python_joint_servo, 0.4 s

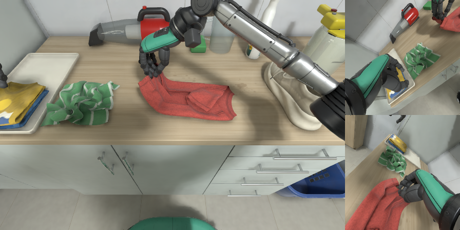R joints 75 23 -61 85 88 -68 -29, 522 55 981, 2 11 -99, 13 98 11, 0, tips 16 43 122, 22 57 125, 4 54 123, -12 51 122, -28 54 109. L joints 76 114 -55 134 96 -60 18, 371 363 1060, -1 0 -100, -99 15 1, 17, tips 15 -24 124, 15 -69 125, 6 -43 74, -10 -40 66, -21 -39 59. Torso joints 249. Base. Head 0 46. Camera 131 0 1293, 60 0 -80, 0 -100 0
right.servo_j([1.315, 0.400, -1.069, 1.486, 1.534, -1.194, -0.512])
right.gripper.move(0.000)
right.move_thumb(0.016, 0.043, 0.122)
right.move_index(0.022, 0.057, 0.125)
right.move_middle(0.004, 0.054, 0.123)
right.move_ring(-0.012, 0.051, 0.122)
right.move_little(-0.028, 0.054, 0.109)
left.servo_j([1.327, 1.984, -0.961, 2.341, 1.683, -1.051, 0.310])
left.gripper.move(0.017)
left.move_thumb(0.015, -0.024, 0.124)
left.move_index(0.015, -0.069, 0.125)
left.move_middle(0.006, -0.043, 0.074)
left.move_ring(-0.010, -0.040, 0.066)
left.move_little(-0.021, -0.039, 0.059)
torso.move(0.249)
base.move(0.000, 0.000, 0.000)
head.move(0.001, 0.801)

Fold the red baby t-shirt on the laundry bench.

right.servo_j([1.291, 0.499, -1.008, 1.567, 1.590, -1.217, -0.534])
right.move_thumb(0.018, 0.058, 0.116)
right.move_index(0.020, 0.045, 0.121)
right.move_middle(0.004, 0.051, 0.123)
left.move_index(0.015, -0.069, 0.126)
left.move_little(-0.021, -0.040, 0.059)
